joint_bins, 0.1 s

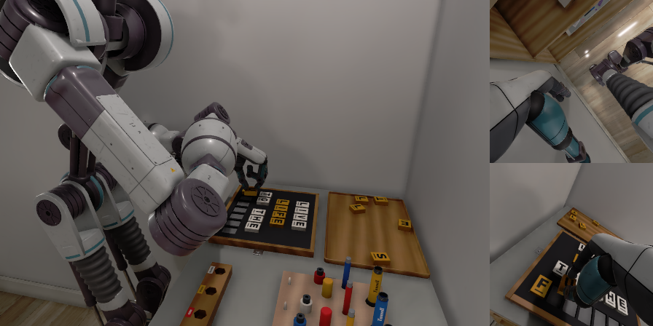R joints 60 15 -90 124 10 -105 94, 401 173 892, 0 7 -100, 100 4 0, 7, tips 21 39 152, 24 76 154, 9 55 79. L joints -31 6 0 140 0 -110 0, 61 233 768, -77 10 -63, -63 -2 78, 119, tips 21 14 152, 30 -130 154, 6 -130 154. Torso joints 542. Base. Camera 603 -848 1374, -20 91 -36, 98 22 1

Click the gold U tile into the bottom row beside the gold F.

126 126 128 127 126 124 132 0 128 128 128 128 128 128 128 128 128 128 128 128 128 128 128 128 255 128 128 128 128 128 128 128 128 128 128 128 128 128
